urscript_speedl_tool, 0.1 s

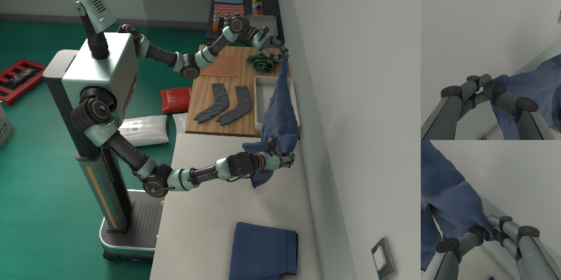R 296 903 731, 81 38 45, 57 -34 -75, 0, tips 0 -8 146, 12 3 147, -12 4 148. L 313 759 1153, 76 30 -57, -65 28 -71, 0, tips 0 -2 144, 12 -7 149, -12 -8 142. Base. Camera 1336, 1 74 67, 100 -1 0

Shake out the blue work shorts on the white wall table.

speedl(in_tool([-0.006, 0.005, 0.007, 0.00, 0.00, 0.00]), a=5) # right
rq_move(255) # right
set_thumb([0.000, 0.000, 0.000]) # right
set_index([0.000, 0.000, 0.000]) # right
set_middle([0.000, 0.000, 0.000]) # right
speedl(in_tool([0.000, 0.000, 0.007, 0.00, 0.00, 0.00]), a=5) # left
rq_move(255) # left
set_thumb([0.000, 0.000, 0.000]) # left
set_index([0.000, 0.000, 0.000]) # left
set_middle([0.000, 0.000, 0.000]) # left
set_base([0.000, 0.000, 0.00])
